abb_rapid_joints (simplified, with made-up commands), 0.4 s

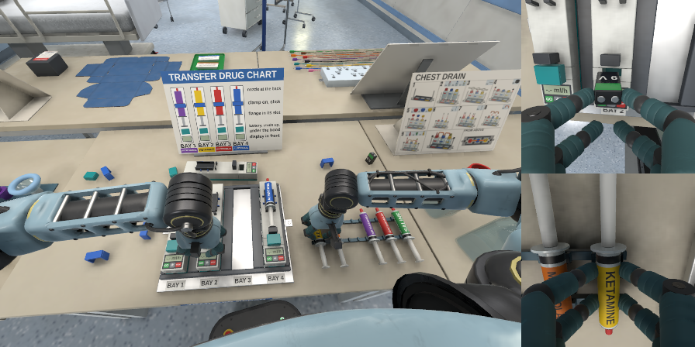R joints 62 72 -95 132 62 -73 -16, 314 -239 28, -1 0 -100, 17 99 0, 15, tips 18 -15 130, 19 16 131, -19 16 130, -19 -15 130. L joints 74 31 -89 129 -108 100 -3, 311 75 125, 5 12 -99, -17 -98 -13, 22, tips 19 19 131, 19 -20 131, -19 -13 129, -19 13 130. Torso joints 678. Base. Camera 126 -19 611, 59 -14 -79, -24 -97 0
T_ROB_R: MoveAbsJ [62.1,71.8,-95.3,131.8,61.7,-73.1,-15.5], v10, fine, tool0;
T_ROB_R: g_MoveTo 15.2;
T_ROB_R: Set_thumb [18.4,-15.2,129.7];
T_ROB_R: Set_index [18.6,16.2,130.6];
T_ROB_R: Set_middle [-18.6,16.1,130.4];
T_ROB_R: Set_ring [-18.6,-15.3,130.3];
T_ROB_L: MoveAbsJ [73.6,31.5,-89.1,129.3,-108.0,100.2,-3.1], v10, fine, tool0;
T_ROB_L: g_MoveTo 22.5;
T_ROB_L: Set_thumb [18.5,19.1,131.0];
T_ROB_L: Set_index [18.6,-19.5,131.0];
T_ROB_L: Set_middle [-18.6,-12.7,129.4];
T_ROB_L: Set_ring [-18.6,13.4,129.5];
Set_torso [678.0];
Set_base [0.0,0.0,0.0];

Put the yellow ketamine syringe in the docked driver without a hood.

T_ROB_R: MoveAbsJ [62.1,71.8,-95.3,131.8,61.7,-73.0,-15.5], v10, fine, tool0;
T_ROB_R: g_MoveTo 0.0;
T_ROB_R: Set_thumb [18.4,1.9,121.7];
T_ROB_R: Set_index [18.6,-12.8,114.6];
T_ROB_R: Set_middle [-18.6,-11.4,115.9];
T_ROB_R: Set_ring [-18.6,12.7,115.7];
T_ROB_L: MoveAbsJ [72.3,31.2,-91.1,129.0,-110.7,98.7,-2.3], v40, fine, tool0;
T_ROB_L: g_MoveTo 6.6;
T_ROB_L: Set_thumb [18.5,12.6,129.0];
T_ROB_L: Set_index [18.6,-9.0,127.5];
T_ROB_L: Set_middle [-18.6,-8.1,127.8];
T_ROB_L: Set_ring [-18.6,8.8,128.0];
Set_base [-0.1,0.0,0.0];
